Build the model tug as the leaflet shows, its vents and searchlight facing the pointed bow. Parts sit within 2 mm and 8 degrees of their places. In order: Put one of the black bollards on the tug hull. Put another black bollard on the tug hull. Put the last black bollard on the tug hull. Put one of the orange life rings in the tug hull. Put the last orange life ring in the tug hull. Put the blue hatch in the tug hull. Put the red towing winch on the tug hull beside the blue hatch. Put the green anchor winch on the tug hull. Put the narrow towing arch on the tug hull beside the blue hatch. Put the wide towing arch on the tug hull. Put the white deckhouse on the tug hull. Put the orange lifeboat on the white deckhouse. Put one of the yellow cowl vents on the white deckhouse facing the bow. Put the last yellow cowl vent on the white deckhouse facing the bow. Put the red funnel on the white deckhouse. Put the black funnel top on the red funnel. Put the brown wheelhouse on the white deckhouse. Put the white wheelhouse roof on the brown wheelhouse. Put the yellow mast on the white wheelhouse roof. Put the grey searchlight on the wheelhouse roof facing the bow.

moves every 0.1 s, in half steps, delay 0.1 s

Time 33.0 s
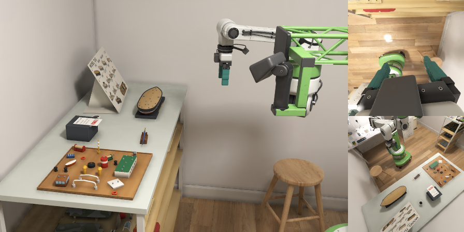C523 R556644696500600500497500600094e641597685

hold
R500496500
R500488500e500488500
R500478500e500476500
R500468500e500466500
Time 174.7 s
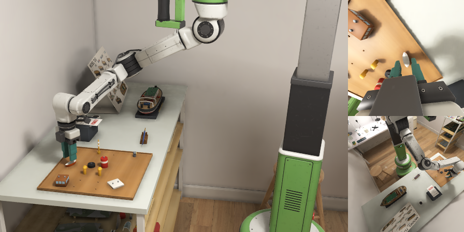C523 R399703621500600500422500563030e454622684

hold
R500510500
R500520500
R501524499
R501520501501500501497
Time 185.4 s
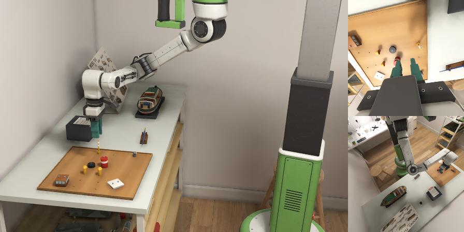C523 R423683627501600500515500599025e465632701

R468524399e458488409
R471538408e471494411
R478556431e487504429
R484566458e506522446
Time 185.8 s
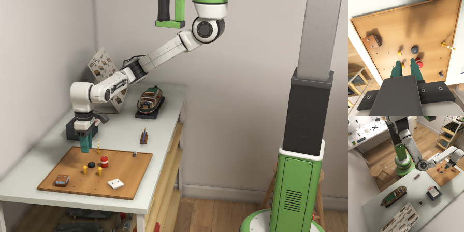C523 R417691607501600500516500599025e458630682

R491558481e514528468
R497542494
R499522501
hold
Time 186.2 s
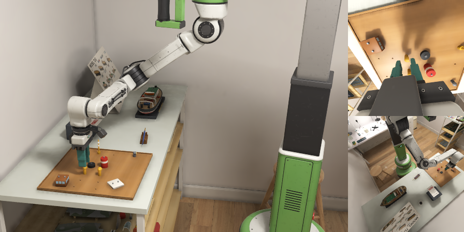C523 R416700605500600500515500599025e461635678

hold
hold
R500510503
R500518503
R501522501
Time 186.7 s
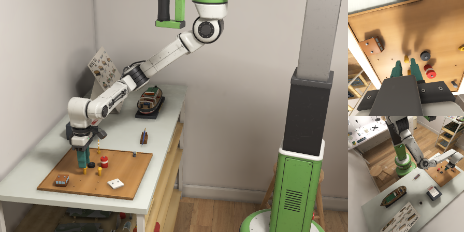C523 R416702605500600500515500599025e461635678

R500520500500500500497
R500516500
R500510500
hold
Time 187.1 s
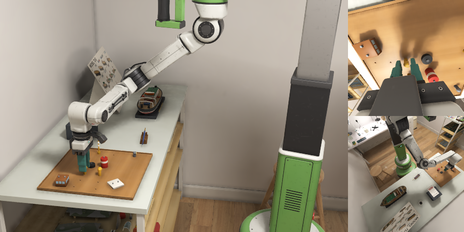C523 R416706605500600500515500599023e462637677

R500500500501500501497
hold
R500498500500500500497
hold
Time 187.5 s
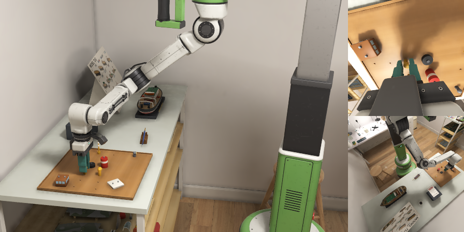C523 R416706605500600500515500599017e462637677

R500500500500500500497
hold
R501500499500500500497
hold
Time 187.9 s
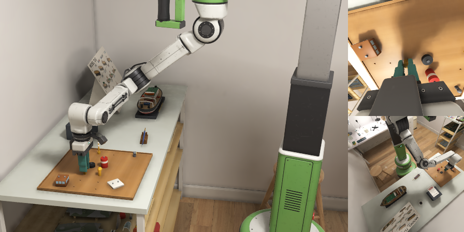C523 R416706605500600500516500599013e462637677

R501500501500500500497
R501496501
R500480500
R501456501e488484511
R502428509e485476522
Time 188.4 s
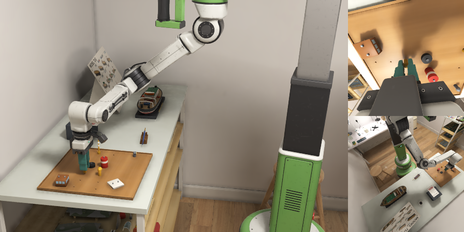C523 R416702605500600500516500599013e461635678

R503410516e484474530
R508402533e489476542
R516408553e498480558
R521428578e509484576
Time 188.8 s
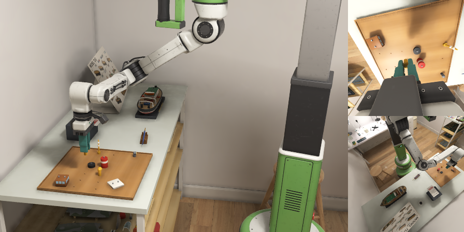C523 R418682612499600500516500599013e459630687

R526452595e513476596
R530476605e526476606
R531492609e534468609
R532500611e544474606
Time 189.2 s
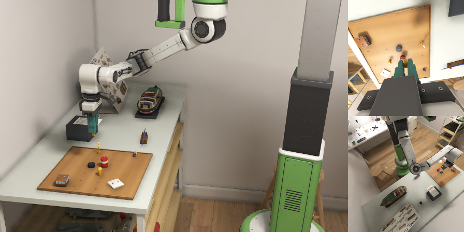C523 R424675633499600500515500599013e464625709

R532500614e557488596
R534502612500498497500e569496589
R532500611e574494582
R532500611e577492576
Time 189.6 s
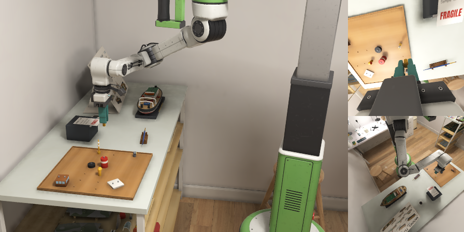C523 R431676657500600500515500599013e479623729

R530500611e580488574
R530500611e583484568
R532500611e585482561
R532498611e588480556
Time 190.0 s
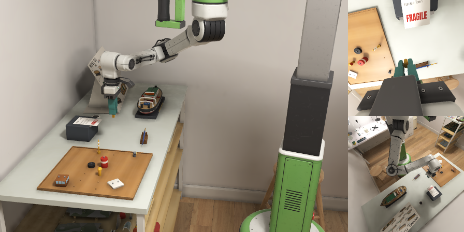C523 R437676681500600500515500599013e497620744

R531498609e587478548
R530498611e586476541
R531500609e586474536
R532500611e583474530
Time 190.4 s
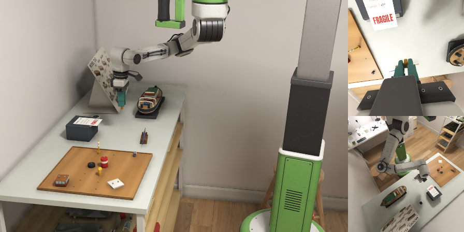C523 R444675705500600500515500599013e515615753

R532500611e578474524
R531498609500498500500e574474519
R530498611e570488509
R530500611e563494505
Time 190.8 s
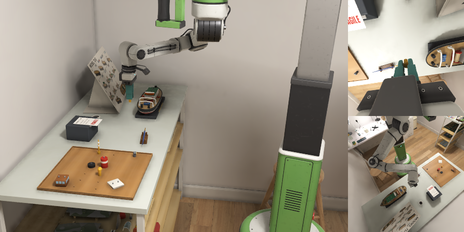C523 R451675729500600499514501599013e532611757

R531500609e555486504
R531498609e548478505
R532498611e542476505
R531500609e534478505
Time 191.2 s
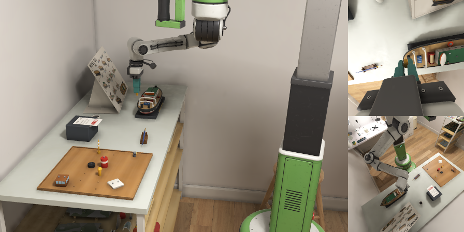C523 R457676753500600499514501599013e543607758

R531498609
R530498608
R530500602
R524508581
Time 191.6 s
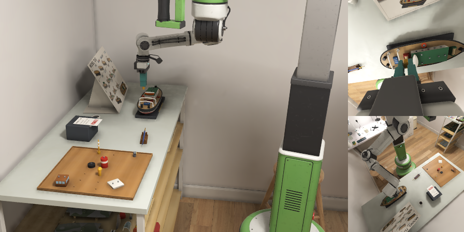C523 R464676776500600499514501599013e547604758

R515514559e500496500
R507524532e499502499
R504528513
R500518500
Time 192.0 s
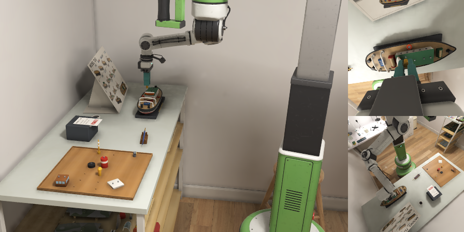C523 R466680784500600499514501599013e546605758

R501504499
R501500499
hold
hold
hold
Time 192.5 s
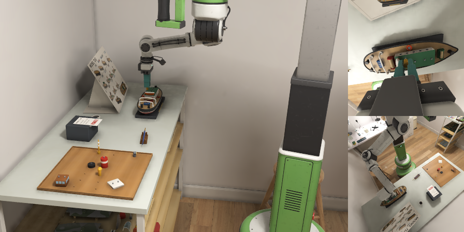C523 R466681784500600500514500599013e546605758

R500510500
R500518500
R500518497
R500512497
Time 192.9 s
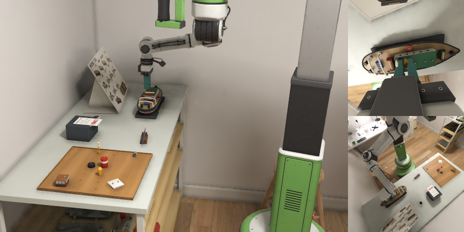C523 R466684784500600500514500599013e546607757

R500506500
hold
hold
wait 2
R500502500501500501508
